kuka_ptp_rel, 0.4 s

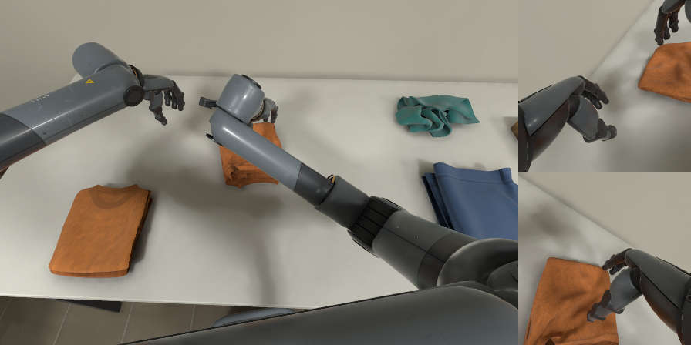R joints 33 13 -40 93 -5 -98 73, 606 -78 888, 0 -1 -100, 87 -50 0, 85, tips 17 -4 124, 28 97 125, 6 99 125, -17 97 121. L joints 58 56 -63 93 66 -48 20, 674 146 919, -1 -1 -100, -84 54 0, 46, tips 16 -16 123, 26 -78 125, 6 -78 125, -15 -78 121. Torso joints 659. Base. Head -9 56. Camera 121 -11 1401, 55 -9 -83, -16 -99 0

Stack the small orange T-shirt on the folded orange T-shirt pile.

R: PTP_REL {A1 -0.74, A2 4.38, A3 1.82, A4 2.66, A5 5.92, A6 7.20, A7 -10.62}
R: GRIP(74.9)
R: SET_thumb({thumb_x 0.1, thumb_y 6.1, thumb_z 1.1})
R: SET_index({index_x -0.3, index_y -3.2, index_z 0.0})
R: SET_middle({middle_x 0.0, middle_y -2.5, middle_z 0.0})
R: SET_ring({ring_x 0.3, ring_y -3.3, ring_z 0.0})
L: PTP_REL {A1 0.42, A2 -2.77, A3 -0.72, A4 -0.40, A5 -3.74, A6 -0.92, A7 4.51}
L: GRIP(49.6)
L: SET_thumb({thumb_x 0.2, thumb_y 1.8, thumb_z 0.0})
L: SET_index({index_x 0.1, index_y -1.2, index_z 0.0})
L: SET_middle({middle_x 0.0, middle_y -1.4, middle_z 0.0})
L: SET_ring({ring_x -0.1, ring_y -1.6, ring_z 0.0})
